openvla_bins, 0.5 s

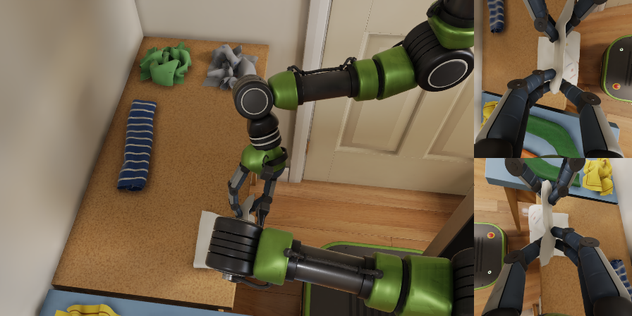R 11 104 936, -37 88 29, -92 -31 -23, 0, tips 0 -9 146, 12 5 147, -12 7 148. L -1 171 890, -28 9 96, 92 32 24, 0, tips 0 7 147, 12 -4 147, -12 -5 148. Base. Camera 1697, -3 -57 -82

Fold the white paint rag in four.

100 136 149 124 151 113 0 128 128 128 128 128 128 128 128 128 100 136 149 125 150 112 0 128 128 128 128 128 128 128 128 128 128 128 128
